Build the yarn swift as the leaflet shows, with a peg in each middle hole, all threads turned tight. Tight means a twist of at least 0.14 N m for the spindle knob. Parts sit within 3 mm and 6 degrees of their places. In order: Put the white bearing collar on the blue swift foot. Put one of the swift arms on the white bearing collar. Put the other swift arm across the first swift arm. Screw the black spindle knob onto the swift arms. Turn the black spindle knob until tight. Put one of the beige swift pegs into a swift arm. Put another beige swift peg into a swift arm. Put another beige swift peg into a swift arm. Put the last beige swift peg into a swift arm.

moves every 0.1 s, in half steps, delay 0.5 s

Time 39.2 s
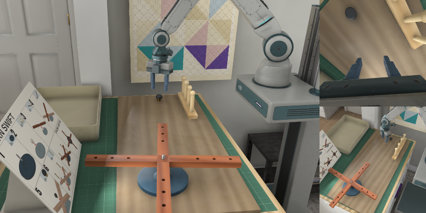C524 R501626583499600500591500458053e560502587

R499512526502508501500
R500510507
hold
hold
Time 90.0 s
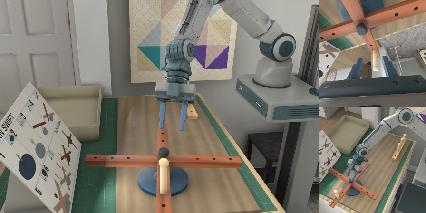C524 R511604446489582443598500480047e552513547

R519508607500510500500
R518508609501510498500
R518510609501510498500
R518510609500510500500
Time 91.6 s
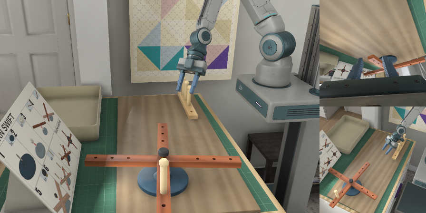C524 R527612537473582450588500452047e580497613

R516524598502514501500
R511536573501514498500
R505552535501510498500
R500556510
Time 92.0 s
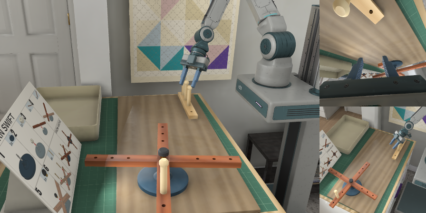C524 R531615564468582452583500444047e595502631

R500544500
R500526500
hold
R500502500
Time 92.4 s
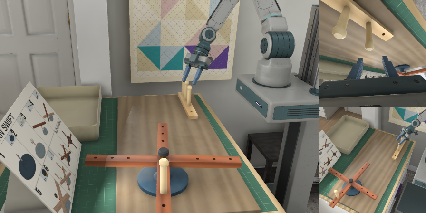C524 R535620584464582455578500437047e608508642

hold
hold
R500500500500500500475
hold
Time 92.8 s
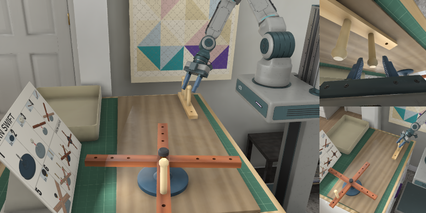C524 R535629585463582456577500436047e601512643

hold
hold
R500490500
R500468500
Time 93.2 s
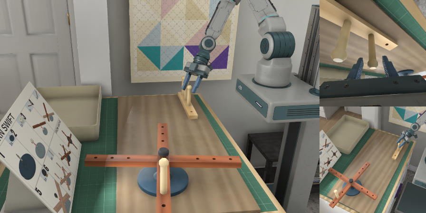C524 R535629585463582456577500436046e601512643

R497440493500506500500
R487416479500518500500
R476414457499524502500
R464434432499522502500
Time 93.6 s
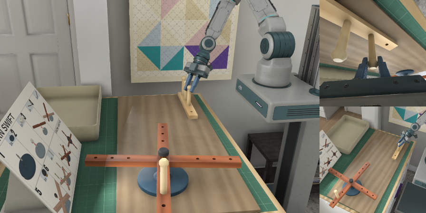C524 R535629585463582456577500436023e601512643

R454458415498518499500
R447480404498514499500
R450490403499512502500
R454494411499512502500
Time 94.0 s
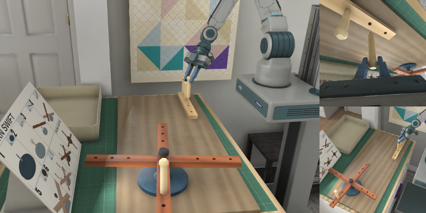C524 R533615582460582460571500429023e607504637

R457496417500512500500
R459498421500512500500
R461498423500512500500
R462496424500510500500
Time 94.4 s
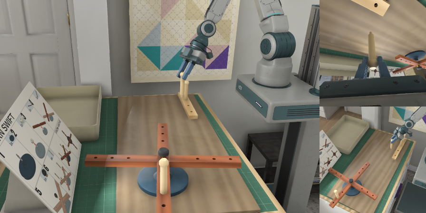C524 R523607564455582465561500421023e598491616

R462496424500510500500
R462498424500510500500
R462498421500510500500
R464498422502512501500
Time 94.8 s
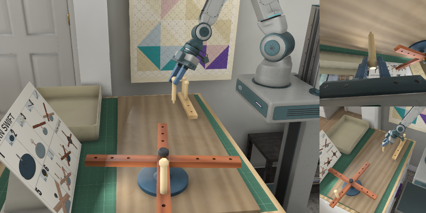C524 R514607546451582469553500415023e586487594

R464498422502512501500
R462498421500510500500
R461498423500510500500
R459498419500512500500
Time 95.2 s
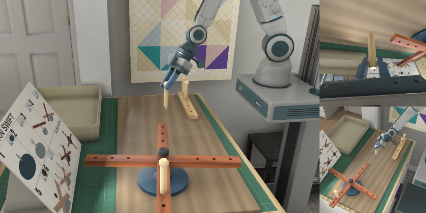C524 R505606530449582473546499411023e580487574

R457496407500514500500
R453496402502514501500
R451496401501514503500
R450496403499514502500
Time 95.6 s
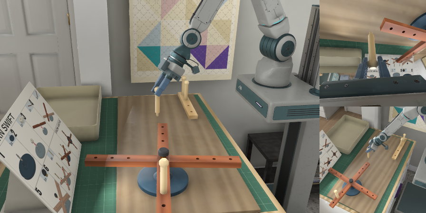C524 R496606514447582478538499407023e579490552

R450496403500514500500e515584396
R450496403500514500500e508592406
R452498400499512502500
R450498403499512502500
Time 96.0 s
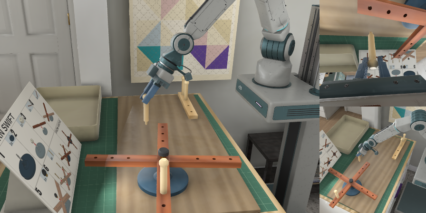C524 R486605494445582484528500404023e582499526

R450500403499512502500
R456504412499512502500
R465510430500512500500
R477510460500512500500
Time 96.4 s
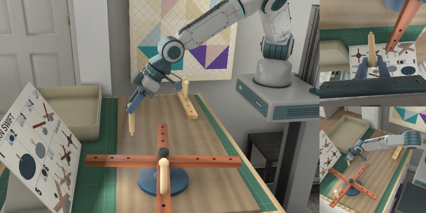C524 R475604473444582490517500402023e585517504

R490508483499510502500
R499504494
R500500500499502502500
hold
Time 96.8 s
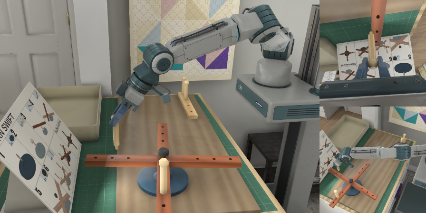C524 R465605453443582496507500400023e578539494

hold
R500498500
hold
R500500500500500500496
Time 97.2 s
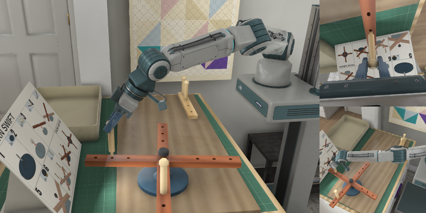C524 R463606449442582499502500400023e573549494

R502504501500500500509
R501510503
R501512503
R499512502
R500510500
R500510500
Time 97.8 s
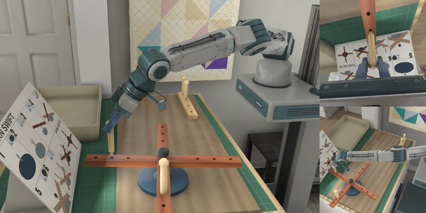C524 R463606449442581499501500400023e573549494

R500510500
R500510500
R500510500
R502508501
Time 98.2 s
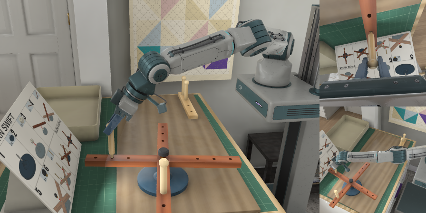C524 R463609450442581499501500400024e573549494

hold
R500500500
hold
hold
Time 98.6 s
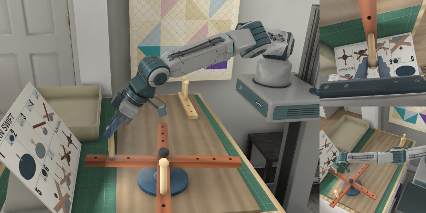C524 R463611450442581499501500400024e573551494

R500500500499500497522
hold
R500500500500500500500
R502500501
R502486501
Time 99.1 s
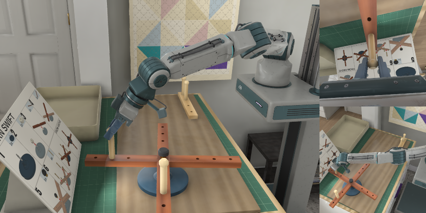C524 R463612450442581499501500400024e573551493

R499464502
R503444507499502497500
R511434520499504487500
R522446546498504482500
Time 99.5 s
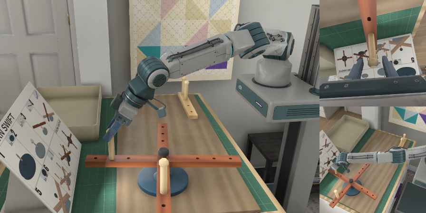C524 R463612450443582499501500400046e572551494

R532474577498504484500e536426508
R544498595500504490500
R548510600501504491500
R547512602500504490500
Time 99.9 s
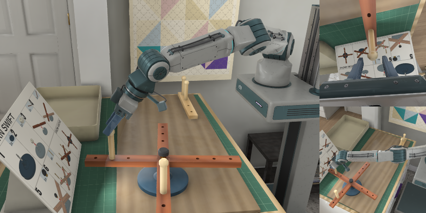C524 R464606450443582499501500400046e573547495

R544512603500504490500
R545512601500502490500
R545514601501502488500
R544514603501504488500e511452537
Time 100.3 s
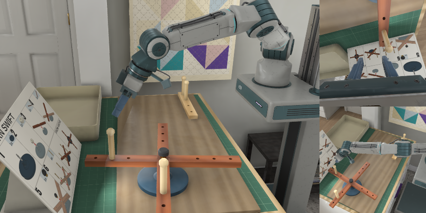C524 R470599465452588500497498400046e579532497

R543512604501504491500
R544512603501504491500
R544512603500504490500
R545512601500504490500
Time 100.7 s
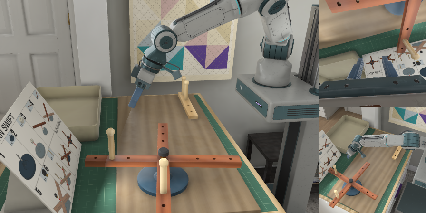C524 R481602487459591500495498400046e585517504

R545512601500502490500
R545512601501502488500
R544512603501504488500e495474547
R545512601500504490500e493476546
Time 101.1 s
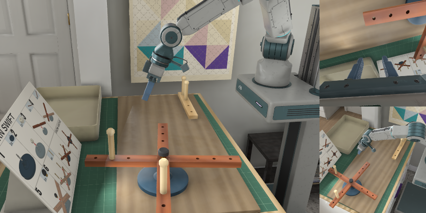C524 R490605509465594501493498400046e587506513

R545512601500504490500e492478550
R547512602500504490500e490480551
R544512603500502490500
R545512601500502490500
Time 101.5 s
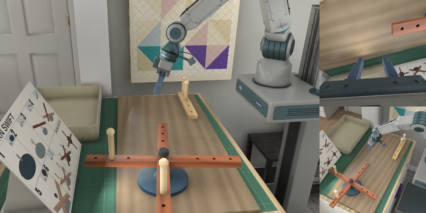C524 R500608530472596501491498400046e586497525

R544514603500504490500
R545512601501504488500
R545512601501502488500
R547512602501502491500
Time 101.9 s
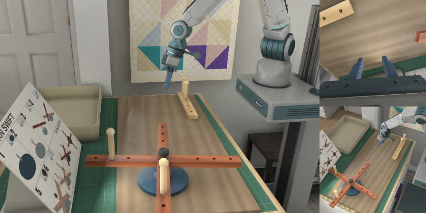C524 R510611552480598501488498401046e584492536

R547512602501504491500e477504540
R545518598501504488500e468512536
R541528589500504486500e456522536
R530540566499502487500e450528531
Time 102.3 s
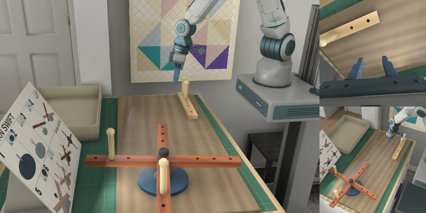C524 R520613574487599500486498401046e580490548

R515556532e448532523
R503556507501502498500
R501542498
R500524500
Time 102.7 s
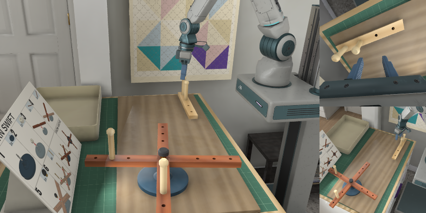C524 R530616596494600500484499401046e575490558

R500510500
hold
hold
R501498498500500500476
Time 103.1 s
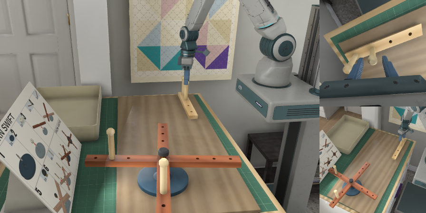C524 R534625604500600500483500401046e565497563

hold
R500500500
hold
R500496500
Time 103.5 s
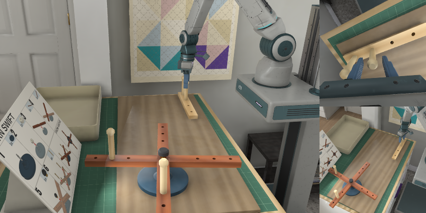C524 R534630604500600500482500402046e563498564

R500478500
R501458496
R501452467500496500500
R505458433500494500500
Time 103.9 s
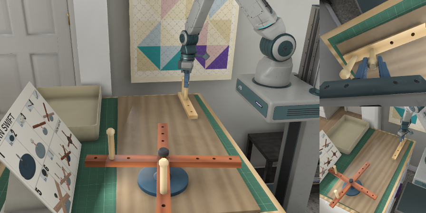C524 R534630604500600500482500402023e563498564

R506472410500494500500
R507482398
R506486395500498500500e545488444
R504488394
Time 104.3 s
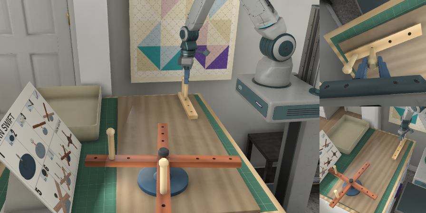C524 R534625604500600500482500402023e566496563

R507490394498496499500
R506490395
R506488395
R507488394499496502500
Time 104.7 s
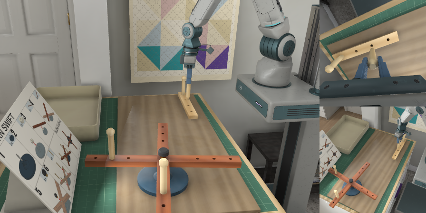C524 R536618583500600500486500401023e577490553

R507488394e540502459
R506488395500496500500e538506455
R506488395e533508459
R506490395498498499500e530510463
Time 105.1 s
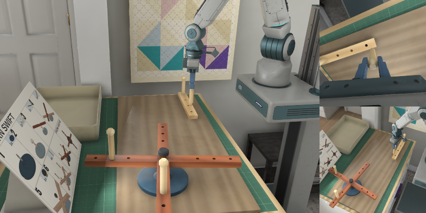C524 R537616561500600500488500401023e587488543

R508490396498496499500e528512463
R507488394e526512462
R507488394499496502500e524514461
R506490395e521518461
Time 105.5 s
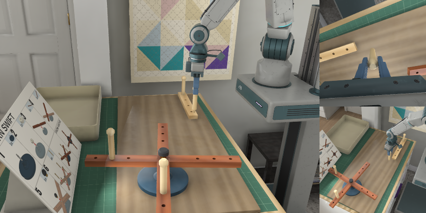C524 R538613538500600501491501400023e596489534

R508490396498498499500e519522462
R508488396498496499500e517524461
R506490395
R506490395
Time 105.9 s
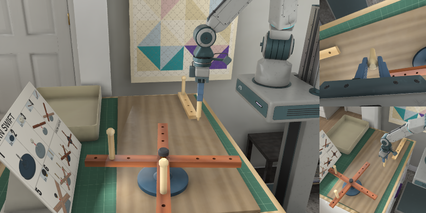C524 R539611518500600501493501400023e602491525

R508490396500496500500
R507488398
R508490396497496501500e507538458
R507492398
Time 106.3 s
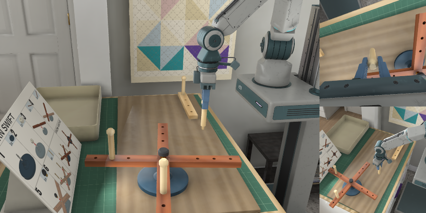C524 R541608492500600500495500400023e607496516

R505498411500498500500
R504504430500498500500
R503508456498496499500
R503508478497494501500
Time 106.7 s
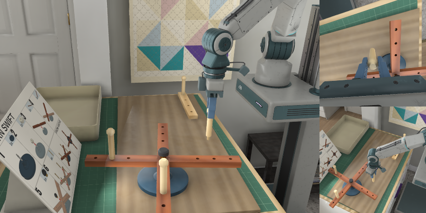C524 R542606470500600501497501400023e608502508

R500504493
hold
hold
R499500502
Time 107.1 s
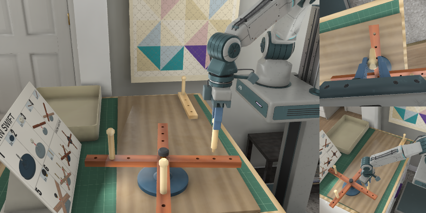C524 R543606452499600501499501400023e609511499

hold
R499500502
hold
hold
hold
